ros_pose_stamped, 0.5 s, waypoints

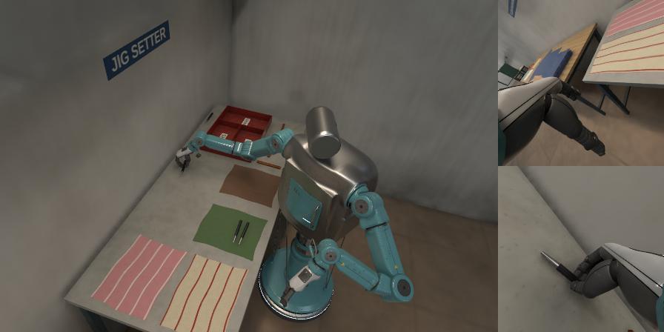R 353 -728 15, 0 0 -100, 76 -65 0, 9, tips 15 35 124, 21 58 125, 4 59 125. L 426 271 162, 0 0 -100, -100 -1 0, 96, tips 15 12 123, 21 -106 124, 4 -106 125. Base. Camera 974 597 1292, -49 -57 -66, -80 60 6
right_pose: {position: {x: 0.3533, y: -0.7283, z: 0.0149}, orientation: {x: -0.907, y: -0.421, z: 0.002, w: 0.000}}
right_gripper: {position: 0.0088}
right_thumb: {thumb_x: 0.0154, thumb_y: 0.0349, thumb_z: 0.1240}
right_index: {index_x: 0.0214, index_y: 0.0583, index_z: 0.1254}
right_middle: {middle_x: 0.0040, middle_y: 0.0591, middle_z: 0.1254}
left_pose: {position: {x: 0.4256, y: 0.2713, z: 0.1625}, orientation: {x: 0.710, y: -0.705, z: -0.001, w: 0.000}}
left_gripper: {position: 0.0960}
left_thumb: {thumb_x: 0.0152, thumb_y: 0.0120, thumb_z: 0.1231}
left_index: {index_x: 0.0212, index_y: -0.1056, index_z: 0.1243}
left_middle: {middle_x: 0.0041, middle_y: -0.1062, middle_z: 0.1253}
base: {forward: 0.0000, left: 0.0000, turn_left: 0.000}

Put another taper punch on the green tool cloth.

right_pose: {position: {x: 0.3539, y: -0.7222, z: 0.0269}, orientation: {x: -0.909, y: -0.417, z: 0.002, w: 0.000}}
right_gripper: {position: 0.0000}
right_thumb: {thumb_x: 0.0174, thumb_y: 0.0533, thumb_z: 0.1170}
right_index: {index_x: 0.0200, index_y: 0.0460, index_z: 0.1211}
right_middle: {middle_x: 0.0041, middle_y: 0.0520, middle_z: 0.1223}
left_pose: {position: {x: 0.4253, y: 0.2712, z: 0.1626}, orientation: {x: 0.710, y: -0.705, z: -0.001, w: 0.000}}
base: {forward: 0.0001, left: 0.0002, turn_left: 0.000}
